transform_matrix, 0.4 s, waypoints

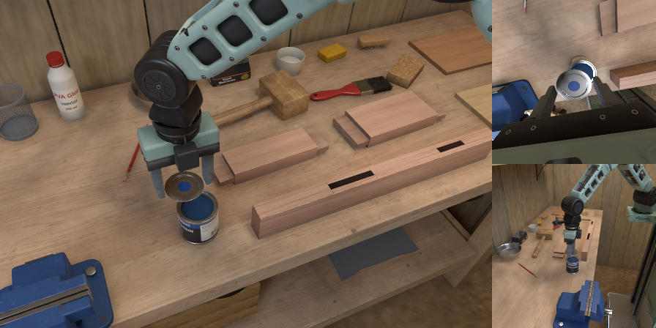R 604 321 136, 0 0 -100, 0 -100 0, 69. Camera 154 425 678, 61 -29 -74, -40 -92 3
matrix: 1.000 0.000 -0.002 0.604 0.000 -1.000 0.003 0.321 -0.002 -0.003 -1.000 0.136; gripper: 0.069

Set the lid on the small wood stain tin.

matrix: 1.000 0.000 -0.003 0.602 0.000 -1.000 0.000 0.317 -0.003 0.000 -1.000 0.136; gripper: 0.060
